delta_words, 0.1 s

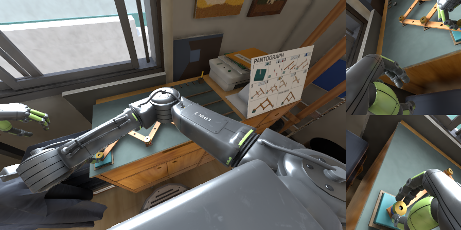R -285 443 162, 0 100 0, -21 -1 98, 22, tips 16 26 124, 24 62 125, 6 63 125, -10 43 56, -22 42 51. L -503 368 225, 0 100 0, -75 0 -66, 33, tips 15 -23 124, 23 -71 126, 6 -70 125, -10 -40 66, -21 -39 59. Base. Head -21 51. Camera 502, 0 78 63, 100 0 0

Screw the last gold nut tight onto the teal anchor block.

R left 1 ccw 17 open 9t500495500i500507500m500506500r500499502l501499501 L right 0 close 1t500500500i500500500m500499500r500500500l501500499 B500500500 E501500
